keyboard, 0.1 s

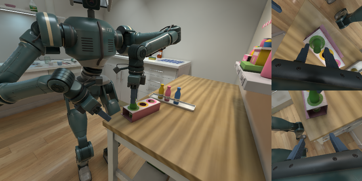R -118 289 440, 48 78 39, 64 -1 -77, 74. L 9 248 520, 0 100 -1, 17 1 99, 44. Base. Camera 351, 3 37 93, 100 -7 0

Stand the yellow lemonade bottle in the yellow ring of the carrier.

L> d4 r9 w5
